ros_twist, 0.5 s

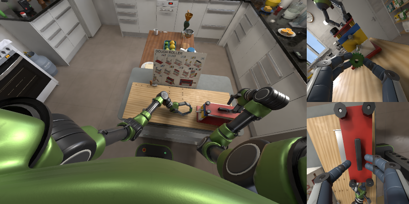R 433 -432 1116, 0 0 -100, -100 4 0, 32, tips 0 -25 145, 12 24 147, -12 24 147. L 451 -227 965, -4 -100 0, -71 3 -71, 25, tips 0 20 145, 12 -21 147, -12 -22 146. Base. Head 8 62. Camera 98 6 1696, 46 6 -88, 13 -99 0

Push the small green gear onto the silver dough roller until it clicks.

right_twist: {linear: {x: 0.001, y: -0.003, z: -0.024}, angular: {x: 0.00, y: 0.00, z: 0.00}}
right_gripper: {position: 0.032}
right_thumb: {thumb_x: 0.000, thumb_y: 0.000, thumb_z: 0.000}
right_index: {index_x: 0.000, index_y: 0.000, index_z: 0.000}
right_middle: {middle_x: 0.000, middle_y: 0.000, middle_z: 0.000}
left_twist: {linear: {x: -0.021, y: -0.023, z: 0.015}, angular: {x: -0.04, y: 0.01, z: 0.02}}
left_gripper: {position: 0.010}
left_thumb: {thumb_x: 0.000, thumb_y: 0.000, thumb_z: 0.000}
left_index: {index_x: 0.000, index_y: 0.000, index_z: 0.000}
left_middle: {middle_x: 0.000, middle_y: 0.000, middle_z: 0.000}
cmd_vel: {linear: {x: 0.000, y: 0.000}, angular: {z: 0.000}}
head: {pan: 0.00, tilt: 0.00}
